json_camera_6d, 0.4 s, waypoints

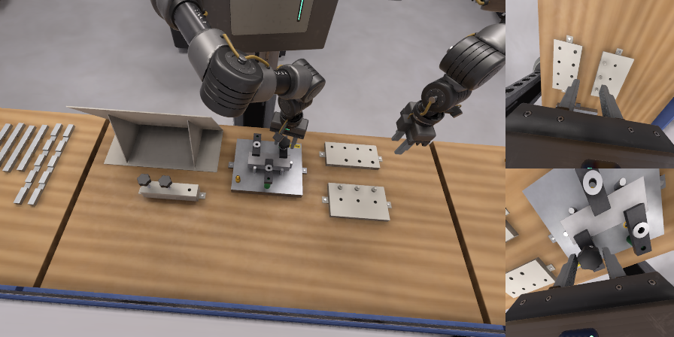R 111 -89 906, -3 49 87, -96 -26 11, 47. L 432 -72 775, -3 48 88, -7 87 -48, 38. Base. Camera 857, 3 -48 -88
{"right": {"position": [0.111, -0.089, 0.906], "rotation": [-0.284, 0.833, -0.475, -0.958, -0.264, 0.110], "gripper": 0.047}, "left": {"position": [0.432, -0.072, 0.775], "rotation": [0.997, 0.080, -0.007, -0.073, 0.874, -0.480], "gripper": 0.038}, "base": [0.000, 0.000, 0.000]}

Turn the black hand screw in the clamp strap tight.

{"right": {"position": [0.111, -0.089, 0.906], "rotation": [-0.146, 0.862, -0.486, -0.989, -0.143, 0.043], "gripper": 0.029}, "left": {"position": [0.432, -0.073, 0.775], "rotation": [0.997, 0.079, -0.006, -0.073, 0.874, -0.481], "gripper": 0.038}, "base": [0.000, 0.000, 0.000]}
